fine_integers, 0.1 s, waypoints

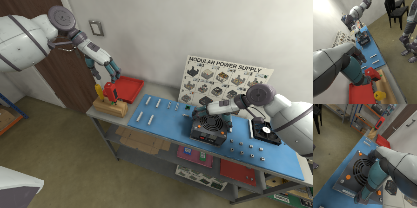R 578 -149 944, 0 2 -100, 8 100 2, 119, tips 22 -25 145, 30 142 146, 6 140 148. L 583 380 1123, 4 2 -100, -3 100 1, 56, tips 21 -20 153, 30 -96 155, 5 -96 155. Base. Head 14 48. Camera 140 20 1518, 64 16 -75, 25 -97 0
57785,-14916,94415,1270,31385,240,11900,2224,-2507,14470,3017,14156,14612,558,14037,14807,58310,37957,112283,-405,31016,227,5633,2114,-1965,15292,2966,-9629,15458,542,-9646,15476,0,0,0,2503,8428

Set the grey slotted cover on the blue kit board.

57713,-15060,94480,1297,31362,171,11900,2291,-535,15069,2863,12109,15238,551,13135,15069,58282,37905,112279,-574,31032,157,5635,2111,-1985,15293,2960,-9561,15456,547,-9721,15408,-13,-10,-2,2503,8428
